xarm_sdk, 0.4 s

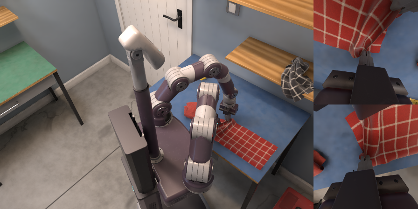R 341 109 788, 14 -8 -99, 33 -94 13, 2. L 468 142 785, 3 -6 -100, -53 85 -6, 2. Base. Camera -210 -591 2066, 21 62 -76, 90 -42 -9
right.set_servo_cartesian([340.6, 109.3, 788.2, 172.7, -5.9, 20.1])
right.set_gripper_position(19)
left.set_servo_cartesian([467.5, 142.4, 785.2, -176.4, -0.4, -148.0])
left.set_gripper_position(16)
base.move(0.0, 0.0, 0.0)

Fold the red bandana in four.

right.set_servo_cartesian([340.1, 109.7, 786.7, 172.8, -6.0, 20.1])
right.set_gripper_position(0)
left.set_servo_cartesian([466.0, 144.0, 784.0, -176.5, -0.3, -148.0])
left.set_gripper_position(0)
